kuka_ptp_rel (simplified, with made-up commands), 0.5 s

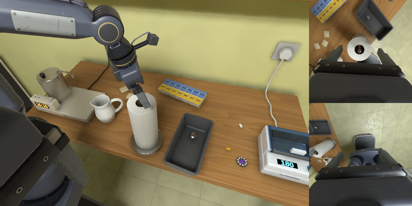R joints -57 38 -9 43 -8 115 46, 369 75 485, 0 0 -100, 0 -100 0, 110. L joints 46 -17 7 111 -13 58 -2, 280 462 290, 21 15 -96, 58 -81 0, 110. Torso joints 477. Camera 484 99 675, -28 62 -73, 93 36 -5

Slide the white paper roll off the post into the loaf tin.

R: PTP_REL {A1 -0.02, A2 -0.05, A3 0.00, A4 0.06, A5 0.00, A6 -0.02, A7 0.01}
L: PTP_REL {A1 -0.43, A2 -1.24, A3 -1.17, A4 1.05, A5 0.69, A6 -0.33, A7 -2.52}
